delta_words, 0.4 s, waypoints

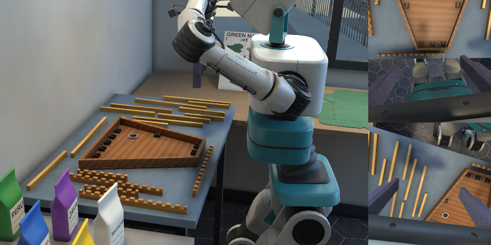R 84 501 1760, 0 100 0, -8 0 -100, 128. L 55 483 1519, 0 100 0, 8 0 100, 128. Base. Camera 1617, 1 39 92, 100 -2 0

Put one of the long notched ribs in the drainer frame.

R left 2 down 1 away 1 tipaway 0 L left 2 down 1 away 1 tipaway 0 B524499453
